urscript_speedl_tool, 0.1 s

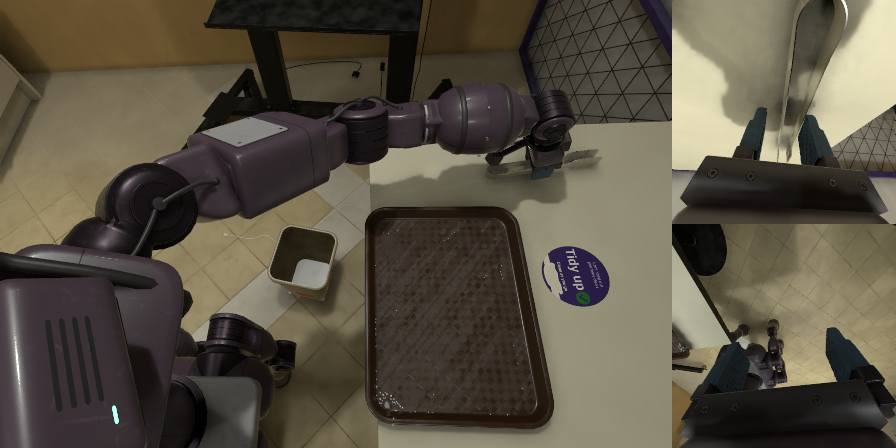R 154 565 -361, -1 100 1, -1 1 -100, 94. L 394 749 517, 25 97 5, -4 -5 100, 41. Camera 1537, -6 89 46, 100 7 0

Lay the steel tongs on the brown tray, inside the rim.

speedl(in_tool([0.000, 0.000, 0.000, 0.00, 0.00, 0.00]), a=5) # right
rq_move(0) # right
speedl(in_tool([0.001, -0.005, -0.004, 0.02, 0.02, -0.03]), a=5) # left
rq_move(251) # left
